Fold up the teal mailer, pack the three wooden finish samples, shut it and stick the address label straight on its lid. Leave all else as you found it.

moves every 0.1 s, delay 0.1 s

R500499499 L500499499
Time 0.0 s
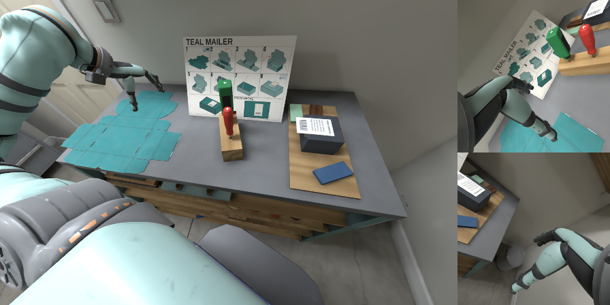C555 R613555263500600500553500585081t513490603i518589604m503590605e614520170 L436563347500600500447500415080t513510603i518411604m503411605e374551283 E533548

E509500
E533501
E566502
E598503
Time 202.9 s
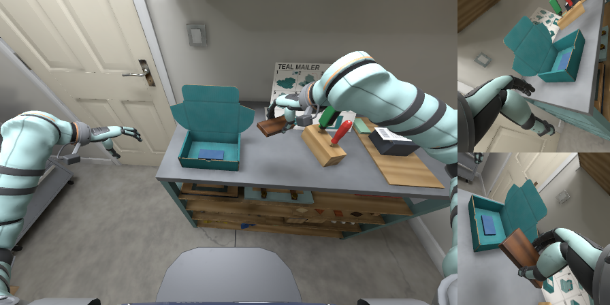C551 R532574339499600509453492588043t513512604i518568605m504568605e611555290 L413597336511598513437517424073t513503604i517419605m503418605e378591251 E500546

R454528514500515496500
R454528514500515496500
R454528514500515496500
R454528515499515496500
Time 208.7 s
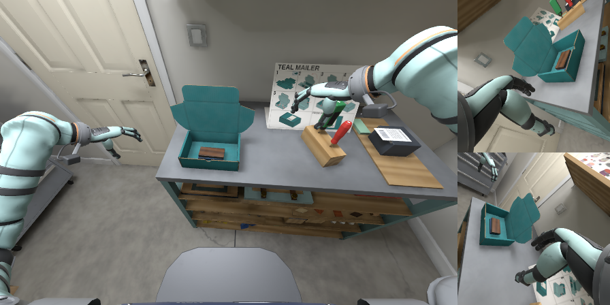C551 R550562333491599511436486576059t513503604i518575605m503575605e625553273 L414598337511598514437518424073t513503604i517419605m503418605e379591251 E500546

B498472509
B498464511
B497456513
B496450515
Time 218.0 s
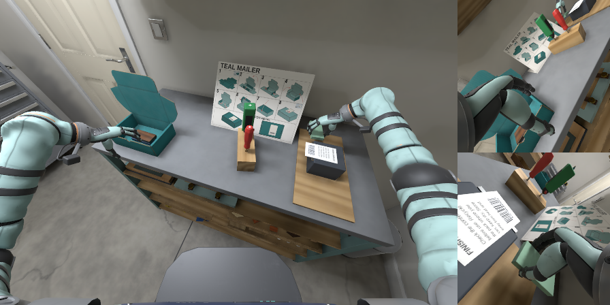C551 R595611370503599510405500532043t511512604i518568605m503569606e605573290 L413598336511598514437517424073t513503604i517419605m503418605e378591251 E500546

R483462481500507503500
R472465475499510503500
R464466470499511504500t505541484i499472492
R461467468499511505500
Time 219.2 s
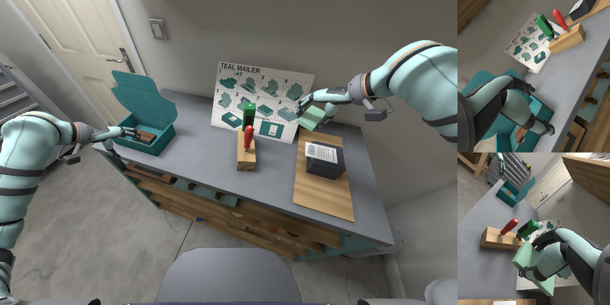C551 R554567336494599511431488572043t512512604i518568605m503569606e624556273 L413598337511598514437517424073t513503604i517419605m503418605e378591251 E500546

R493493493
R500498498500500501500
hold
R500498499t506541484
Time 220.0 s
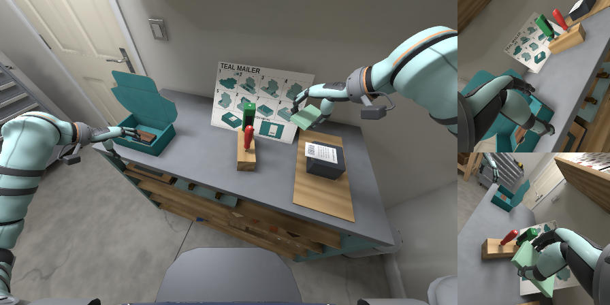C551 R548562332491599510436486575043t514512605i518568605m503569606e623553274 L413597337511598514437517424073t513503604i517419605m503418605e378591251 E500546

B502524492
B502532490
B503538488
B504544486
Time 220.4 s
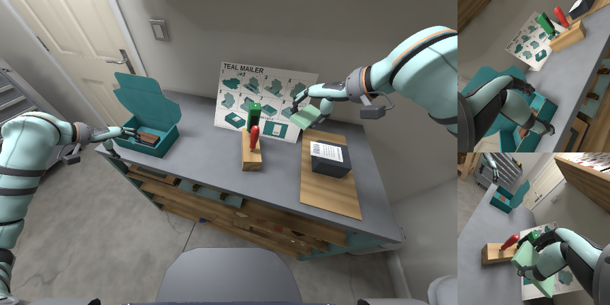C551 R548562332491599510436486575043t514512605i518568605m503568606e622553274 L413597337511599514437517424073t513503604i517419605m503418605e377591251 E500546

B504549484
B504555482
B505559480
B506563479
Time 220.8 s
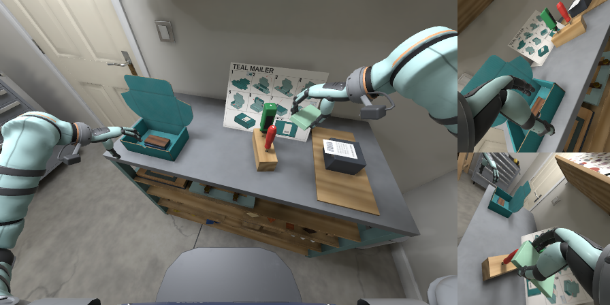C551 R548562332491599510436486575043t514512605i518568605m503568606e623553274 L413597337511599514437517424073t513503604i517419605m503418605e378591251 E500546

B506566479
B506568478
B507569477
B507571477
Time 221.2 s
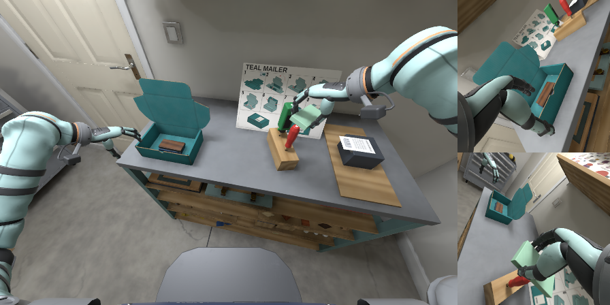C551 R549562332491599510436486575043t514512605i518568605m503568606e624553274 L413598337511598514437517424073t513503604i517419605m503418605e378591251 E500546

B506571477
B506570477
Rt503541484m501484495 B507569477
B506568478
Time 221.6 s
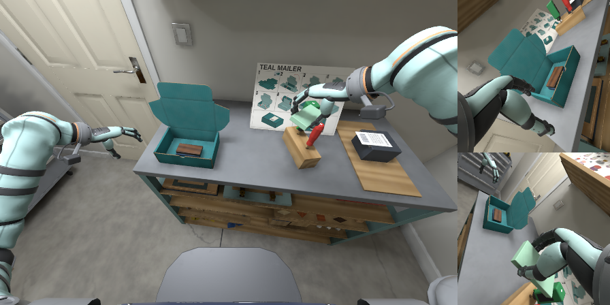C551 R549562332491599510436486575043t514512605i518568605m503568606e621553274 L413598337511598514437517424073t513503604i517419605m503418605e375591253 E500546

B505565479
B505560480
B505556482
B505552484
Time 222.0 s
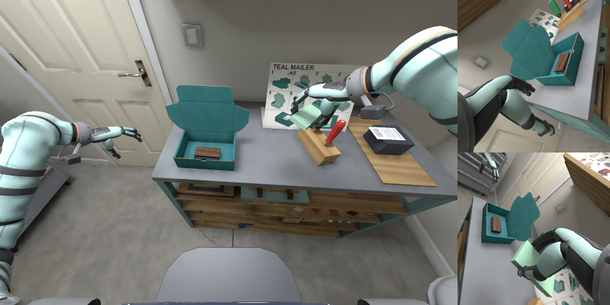C551 R549562332491599510436486575043t513512605i518568605m504568605e625553274 L414598337511598514437518424073t513503604i517419605m503418605e379591251 E500546

B504546485
B503540487
B503534489
B503528491
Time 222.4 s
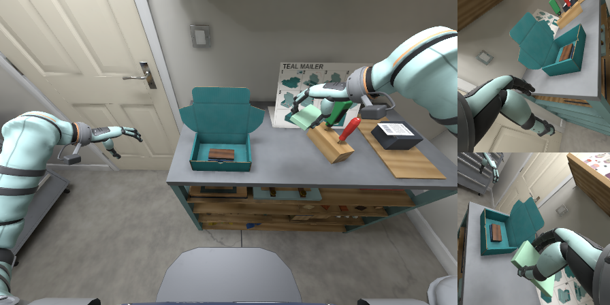C551 R549562332491599510436486575043t513512605i518568605m504568605e625553274 L414598337511598514437517424073t513503604i517419605m503418605e379591251 E500546

B502520493
B501513495
hold
hold
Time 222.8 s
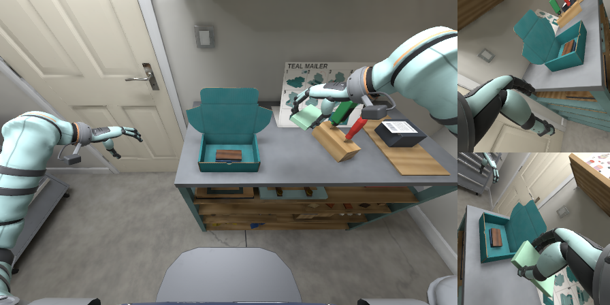C551 R549562332491599510436486575043t513512605i518568605m504568605e625553274 L414598337511598514437518424073t513503604i517419605m503418605e380591251 E500546

hold
hold
hold
hold
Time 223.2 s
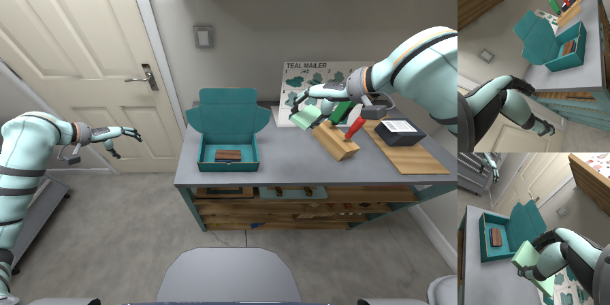C551 R548562332491599510436486575043t513512605i518568605m504568605e623553274 L413597337511598514437517424073t513503604i517419605m503418605e378591251 E500546

R481512506499506499500
R464526512498513497500
R458531515498515496500e467513541
R457531515499515497500
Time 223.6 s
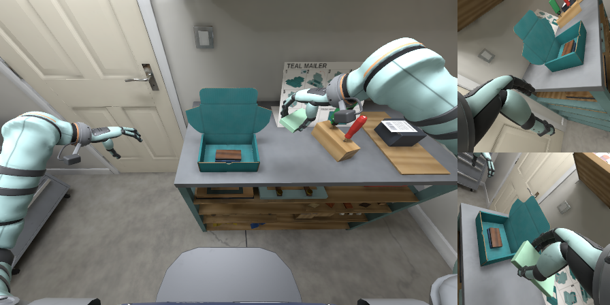C551 R539570336495599509445490583043t513512605i518568605m504568605e614556286 L413598337511598514437517424073t513503604i517419605m503418605e378591251 E500546

R457531515499515497500
R458531514499515497500
R458531514499515497500
R458531514499515497500
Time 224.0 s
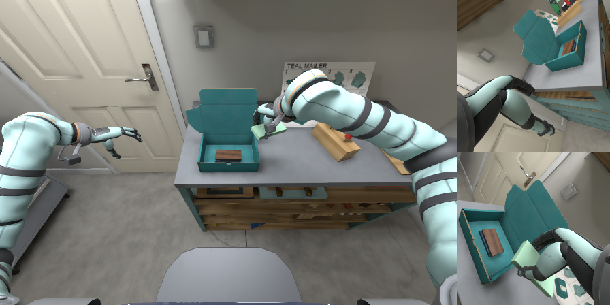C551 R520585343502600506465495593043t513512605i518567605m504568605e595561301 L413598337511598514437517424073t513503604i517419605m503418605e379591251 E500546

R458531514499515497500
R458532515499514497500
R460532514500514497500
R464532512500513497500
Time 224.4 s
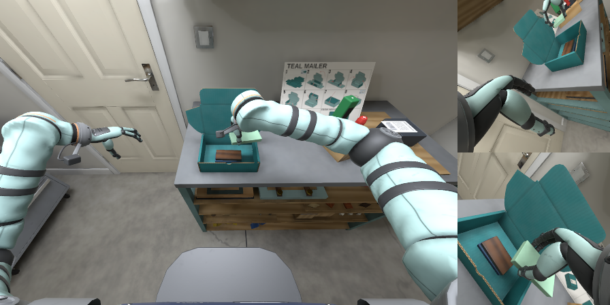C551 R504597349507600502483499599043t513512605i518567605m504568605e578564307 L413598337511598514437517424073t513503604i517419605m503418605e379591251 E500546

R473533509500510498500
R483534505500507499500
R493533502
R499531500
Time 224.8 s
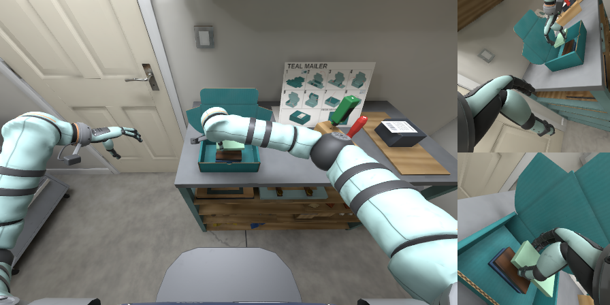C551 R492612353511599499499501600043t513512605i518567605m504568605e560570308 L414598336511598514437517424073t513503604i517419605m503418605e379591251 E500546

R501524499
R501515498t501532491i499478495m500488497
R501507498t500512498i499492499m500496499
Rt500499500i500501500m500501500
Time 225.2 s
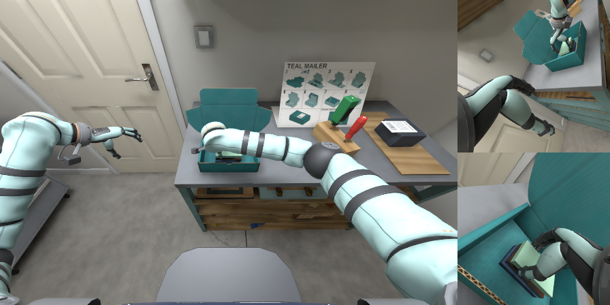C551 R491623353511599500499501600044t513512605i518568605m504569605e558576306 L413598336511598514437517424073t513503604i517419605m503418605e379591251 E500546

R501499499m500501500
Rt501499500i500502500m500502500
Rt501499500i500502500m500502500
Rt500495499i500506500m500505500
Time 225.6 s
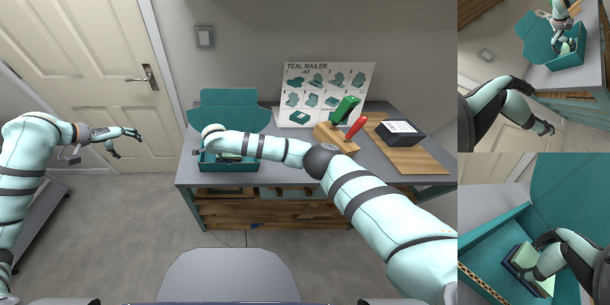C551 R491624353511599500499500600049t513509605i518570605m504571605e558576306 L414598337511598514437517424073t513503604i517419605m503418605e379591251 E500546

Rt500491499i500509500m500508500
Rt499494500i500506500m500505500
Rt499498501i499501500m500501500
Ri499497500m500498500
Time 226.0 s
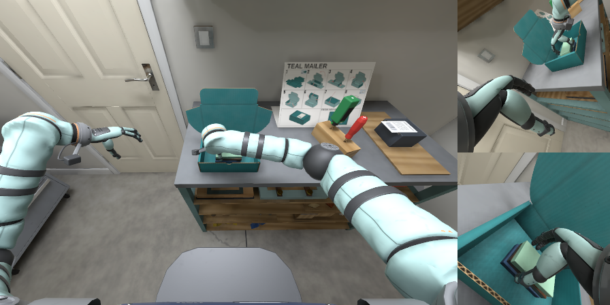C551 R491624353511599500499500600063t513501604i518578605m504577605e558576306 L414598337511598514437517424073t513503604i517419605m503418605e379591251 E500546

Rt500502500
hold
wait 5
R501488499
R501476498
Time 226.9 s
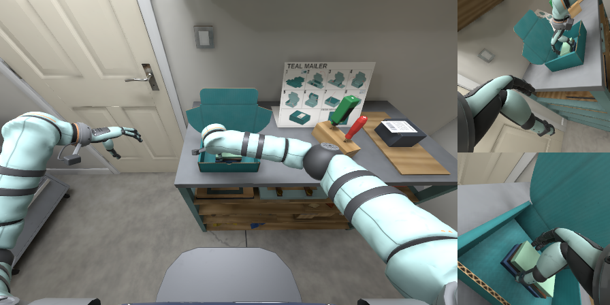C551 R491624353511599500499500600059t513503604i517575605m504576605e558576306 L414598336511598514437517424073t513503604i517419605m503418605e379591251 E500546

R501465495
R502458494t500503500i500498500m500497500 L502497499501501500500t500496500i500504500m500503500
R503459494501499501500t500506500i500496500m500495500 L506494501503507501500t500491500i500509500m500508500
R505463495502499501500i500496500m500495500 L512491504506513502500t500487500i500513500m500512500
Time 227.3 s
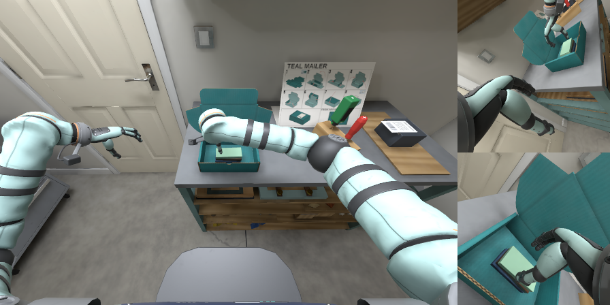C551 R492608352510599500499500600056t513505604i517574605m504574605e560571308 L414597337511598514436518426068t513501604i517421605m503420605e379591251 E500546

R508469498503498501500t500505500i500495500m500495500 L517488507510519503500t500488500i500511500m500512500
R510474500504497502500t500505500i500495500m500495500 L521485509513525503500t500495500i500505500m500505500
R511476501504497502500i500495500 L523483510514527503500t500496500i500503500m500505500e512501527
R511477501504497502500t500504500i500498500m500499500 L523483510513527504500t500497500i500502500m500501500e513499529
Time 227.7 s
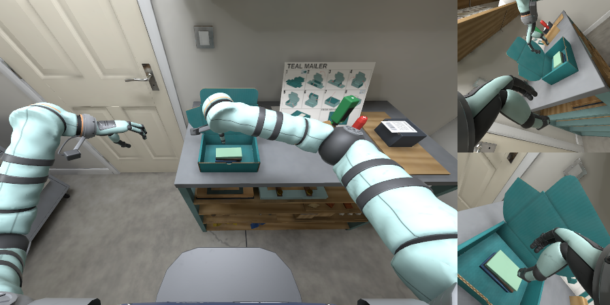C551 R495596352508600506496494600044t513511604i517568605m504568606e564565309 L421592341513596526415525453045t513490604i517433605m503431605e381591258 E500546

R510477500504497502500t500501500i500499500m500499500 L523483510514528504500t500499500m500502500e513496530
R510477500505497502500t500503500i500497500m500498500 L523483510514528503500t500498500i500502500m500502500e514493530
R510476501505496502500t500499500i500499500m500499500 L522483510514527503500t500493499i500505499m500504499e515491530
R511476501504496502500t500499500 L522483510513527504500t500499500i501500500m500501500e515488530
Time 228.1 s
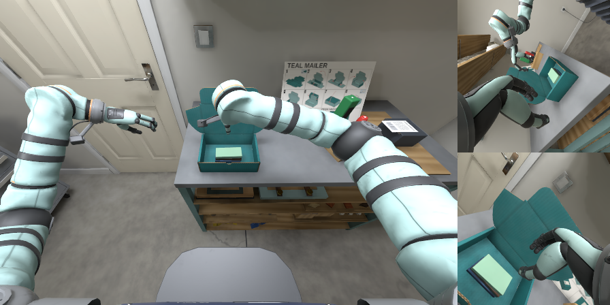C551 R499585353504599514490486599038t513514604i517565605m504566606e572561309 L433585347524589539403524504037t513486604i517436605m504435605e388588273 E500546

R511477500504497502500t500499500 L523483510513528504500i500498500e516486531
R511477500504497502500 L523483510514528503500
R510477501504497503500 L522483511514527503500t500502500
R510477501505497503500 L521484511514526504500
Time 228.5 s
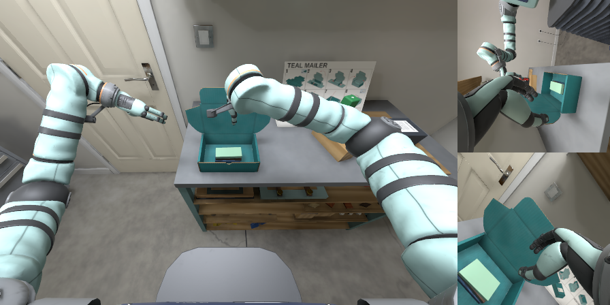C551 R503576353500598519486481597040t513513604i517565605m504566606e576558309 L441578351536583544411515543039t513486604i517435605m504435605e393583283 E500546

R510475504504497502500 L521487512512524504500
R508472508503497501500 L519492515510520503500
R505469518502499501500 L515501521507513502500
R503467527 L511510525504505501500
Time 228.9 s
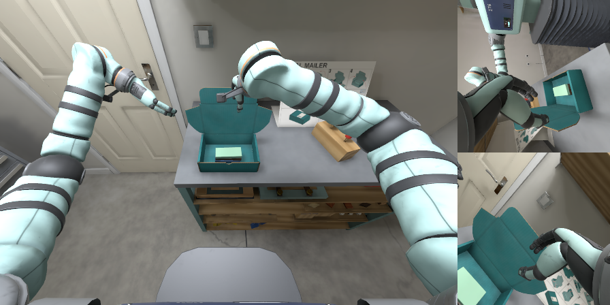C551 R506565357496597525483475595040t513513604i517565605m504566606e580554308 L450574358547577543431502572040t513487604i517434605m504435605e402574295 E500546

R501475533 L509516522501501500500
R500487533501500500500 L510518516
R500501524 L511518512
R501512513 L512518510
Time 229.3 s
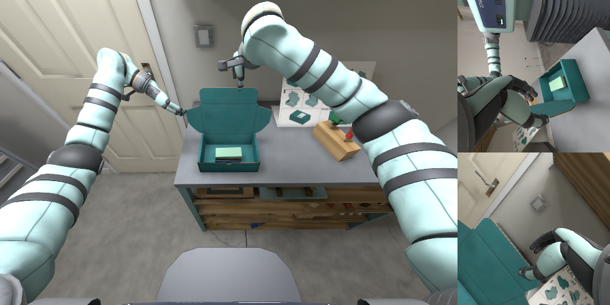C551 R506557371496597524483475595040t513513604i517565605m504566606e576549309 L454582367549577542433501575040t513487604i517434605m504435605e412572301 E500546

R501519505 L513517509501499501500
R501521501t500503500i500497500m500497500 L513517508t500497500i500502500m500503500
R501517500t500505500i500495500m500495500 L510513506t500495500i500505500m500505500
R501510499i500495500m500495500 L506507503500498500500t500495500m500505500
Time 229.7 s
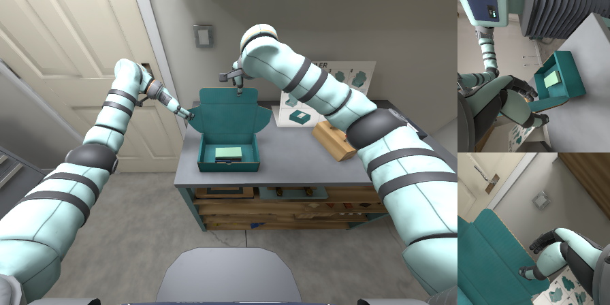C551 R506565374496597525483475595037t513514604i517564605m504564606e575553309 L459590372548577543433500574037t513486604i517435605m504436605e418573303 E500546

R500504498t500504500i500495500m500494500 L503502499t500496500i500504500m500505500
Rt500504500i500494500m499494500 L501499496500498500500t500496500i500504500m500505500
Rt500504500i500494500m499494500 L500498495501497500500t500496500i500504500m500505500
R501498499t500504500i500494500m500494500 L500498496t500496500i500504500m500505500
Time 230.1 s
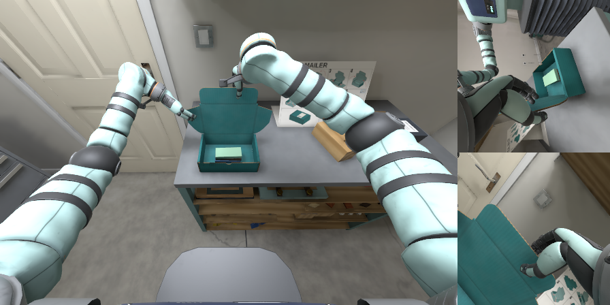C551 R506568374496597525483474595025t513519604i517557606m503557606e575555309 L461592372547577544431500572026t513481604i517441605m504443605e420575302 E500546

Rt500504500i500494500m500494500 L501499496500498500500t500496500i500504500m500505500
Rt500504500i500494500m500494500 L502498496500498500500t500496500i500504500m500506500e503504499
Rt500504500i500494500m500494500 L501498496500498500500t500496500i500504500m500506500
Rt500505500i500494500m500494500 L501499496500498500500t500501500i500504500m500503500
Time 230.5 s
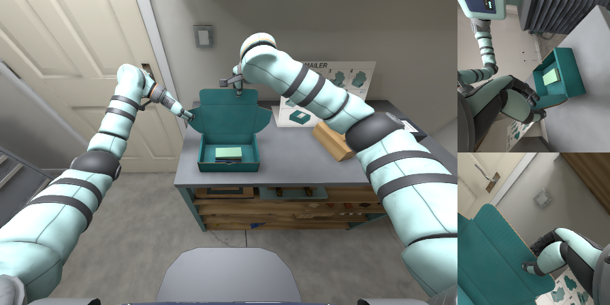C551 R506568374496597525483474595013t513524605i517549606m503549606e575556309 L461592371545576546429500570017t513477605i517446605m504449606e419578301 E500546

Rt500505500i500494500m500494500 L501499496500498500500i500504500m500500499
Rt500505500i500495499m500495499 L501498496500498500500i500504500
Rt500505500 L501498496500498500500i500504501
Rt500503499i500497499 L501498496500498500500i500504500
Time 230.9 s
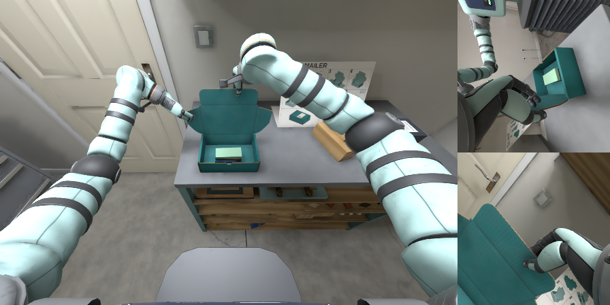C551 R506568374496597525483474595002t513529605i517543606m503543605e575556309 L461592370544576547426500568016t512479605i517451605m504450605e418580300 E500546

Rt500508497i500494498m500498499 Li500506500
Rt501512495i499490496m500496498 Lt500496499i500503499m500501500
Rt501512495i499490496 Lt501490498i500505498m500502499
Rt501513496i499490496m501496498 Lt501485496i500507496m500505498
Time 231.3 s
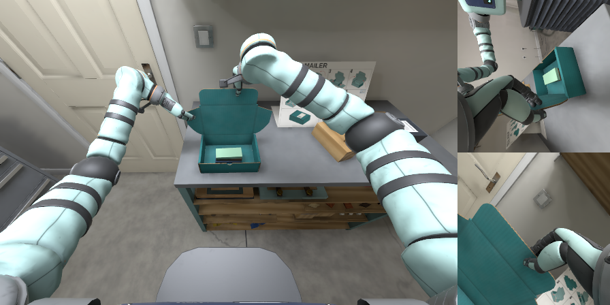C551 R506568374496597525483474595000t513530604i517542605m503541605e575556309 L461592370543576548425500567012t512478604i517456605m504449605e417581299 E500546

Lt501488497
Lt501489497
Ri499490496 L501499499m500506498
L501499500
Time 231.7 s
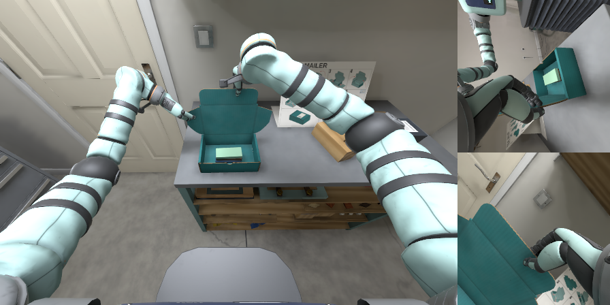C551 R506568374496597525483474595000t513531604i518542605m504541605e575556309 L461592370543576548426500567005t513472603i518460603m503449605e417581299 E500546

Lm500507498
Li499503499
hold
hold
R500500494511500502500
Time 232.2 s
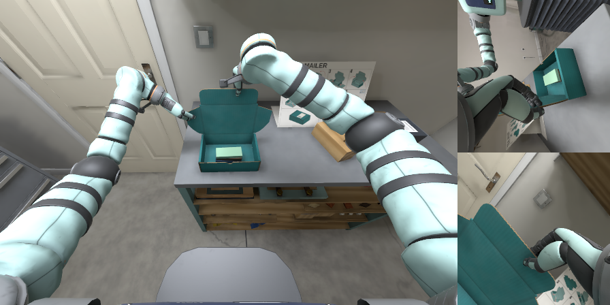C551 R506568374496597525483474595000t513531604i517542605m504541605e575556309 L461592370543576548426500567005t512472603i517460603m503449606e418581299 E500546

R501502489522500504500
R502503486526499505500 Lt502489497i500504499m501507497
R501504486526500505500
R501507486526500505500e513528487
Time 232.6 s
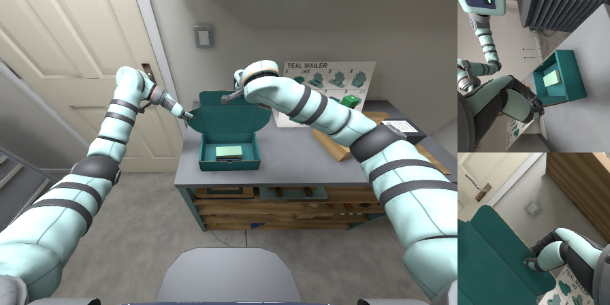C551 R506568372491587549485450585000t513530604i517542606m504541605e582563306 L461592370543576548426500567004t512472603i517460603m503450606e418581299 E500546

R500509486527500504500e512528486
R500512486527500504500e509530485
R501515487527500505500e506531484
R501518489527499505500e503530484
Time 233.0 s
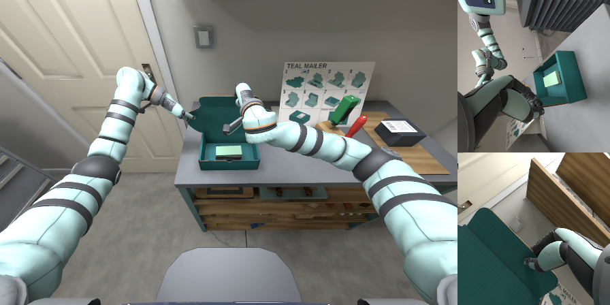C551 R506570367487561578490420560000t513531604i518544606m504541605e586575301 L461592370543576548426500567004t512472604i517460604m504450606e418581300 E500546

R500522490526499504500e500528485
R501528493525500504500e495527486 Lt502489497i500505498m500507497
R500532496523500504500t502507497i499490496m500495498e490526488
R499532501515499502500t500502499i500497499m500498499e488519492
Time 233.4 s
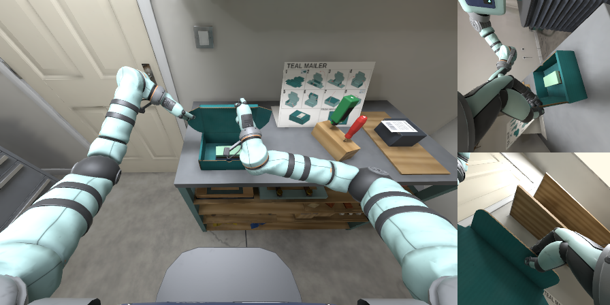C551 R506577363483525595496403525000t513533604i518544606m504543606e587587294 L461592371543576548426500567003t512472604i517460604m504452605e418581300 E500546

R499526506506499501500t500499500i500501500m500499500e490511496
R500512504498500500500i500502501m500500499
R500499499493500499500t500500499i500501499m500498498
R500492496490500498500t500500499i500501500m500498498 Lt502488496m500503499
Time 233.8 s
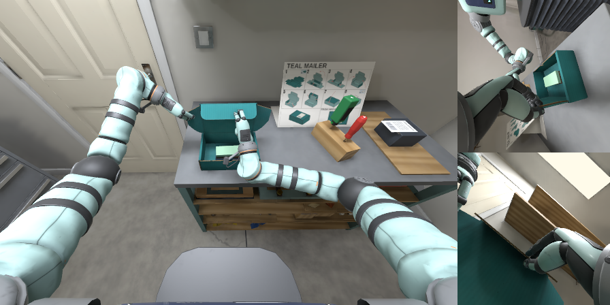C551 R506586364483512598498401512006t512529605i518547607m504549608e583593292 L461592370543576548426500567002t513472604i518461604m504453604e418581300 E500546

R500490494489500498500t501496500i500506499m501503498
R501488493489500498500t501489501i500514499m500511499
R501485492488500498500t500485501i500520497m500516498
R502478489485500498500t500489500i500516496m500515497e507487505
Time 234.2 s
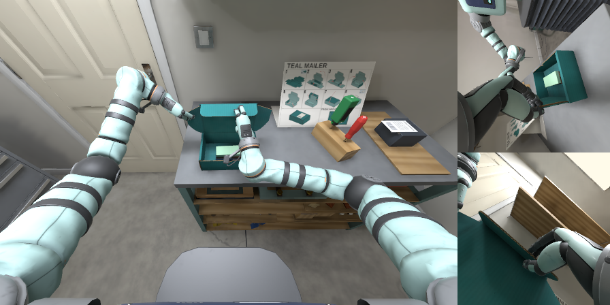C551 R506582362483528595495404527016t513525604i518554606m504554606e587590292 L461592370543576548426500567002t512471604i518461604m504453605e418581300 E500546

R505473485481500496500t500500499i500500499m500505499e507483507
R510473485479499492500t500498500i500498502m500502501e510479508
R515477487479497488500t500497500i500499502e515473508
R523485490478494483500e525462505
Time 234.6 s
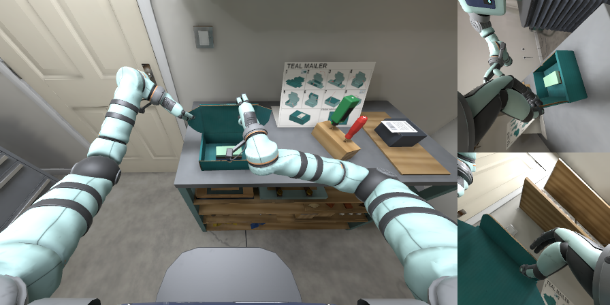C551 R509573356486553584488415552035t513517604i518564605m504566604e591584294 L461592370543576548426500567002t512471604i518461604m504453605e418581300 E500546

R531492492477492478500e532451501
R535495494477491476500e532446497
R536496495478491475500e528446493
R535497495478490475500e521451491
